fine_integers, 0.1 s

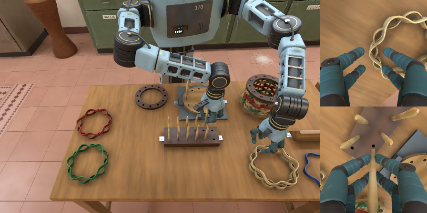R 468 -3 114, 1 1 -100, -92 -39 -1, 3, tips 19 -11 131, 19 9 131, -19 5 131, -19 -6 131. L 612 165 77, 0 0 -100, 95 32 0, 31, tips 19 24 131, 19 -23 131, -19 -23 131, -19 23 131. Base. Camera 894 -263 742, -64 9 -76, 20 98 -5
46758,-318,11369,-26111,17319,-35,302,1855,-1068,13060,1857,854,13071,-1857,530,13088,-1857,-595,13060,61181,16473,7705,-18361,-25456,59,3081,1858,2369,13123,1857,-2333,13140,-1857,-2335,13140,-1857,2343,13137,0,0,0

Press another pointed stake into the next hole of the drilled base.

44578,2,16970,-25720,17951,104,0,1855,-340,12782,1857,-415,12467,-1857,-727,12464,-1857,524,12534,61173,16470,7713,-18360,-25456,46,3132,1858,2347,13130,1857,-2366,13147,-1857,-2365,13147,-1857,2373,13144,-7,-8,-1
